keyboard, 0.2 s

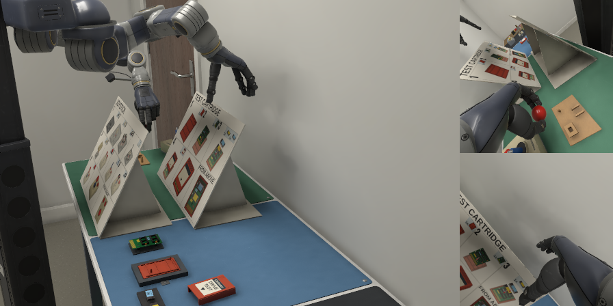R -17 343 1421, 0 100 0, 80 0 60, 96, tips 15 -12 123, 21 106 124, 4 106 125, -13 107 122, -28 104 102. L -313 545 1820, 0 100 -1, -35 1 94, 28, tips 15 -24 124, 24 -67 125, 6 -67 125, -10 -43 56, -22 -42 51. Base. Camera 666, -1 34 94, 100 4 0

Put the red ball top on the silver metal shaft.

L> d40 r9 w27 q5 x15
